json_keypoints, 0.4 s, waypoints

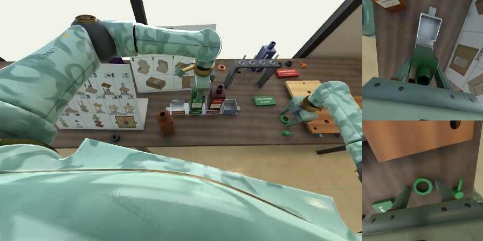R 512 -449 12, 0 0 -100, -97 -25 0, 64. L 472 18 139, 0 1 -100, 97 24 0, 58. Base. Camera 121 14 568, 42 10 -90, 22 -97 0
{"right": {"points": [512.0, -448.2, 132.1, 552.5, -438.3, 12.0, 471.4, -458.8, 12.1]}, "left": {"points": [472.2, 17.0, 258.7, 509.4, 27.3, 138.6, 433.8, 8.8, 138.8]}, "base": [0.0, 0.0, 0.000]}

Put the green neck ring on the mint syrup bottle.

{"right": {"points": [511.7, -448.7, 130.6, 552.6, -438.1, 10.7, 471.2, -458.5, 10.5]}, "left": {"points": [471.8, 16.4, 251.2, 504.1, 25.7, 131.1, 438.2, 9.6, 131.3]}, "base": [0.2, -0.2, 0.001]}
